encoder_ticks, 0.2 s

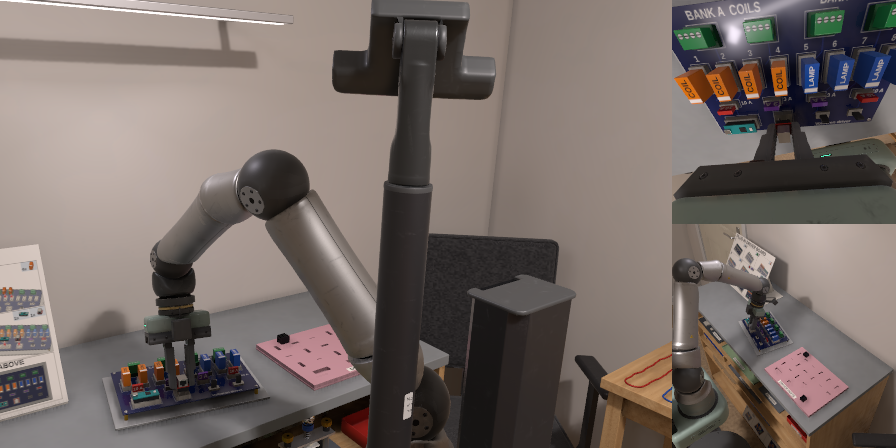R joints -52 30 -41 106 28 70 11, 431 185 54, -30 7 -95, -22 -98 -1, 21. Torso joints 439. Base. Camera -530 623 625, 75 -61 -25, -62 -78 4
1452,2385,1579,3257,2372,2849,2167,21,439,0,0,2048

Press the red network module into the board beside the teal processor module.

1456,2397,1587,3266,2380,2831,2160,0,438,0,0,2048
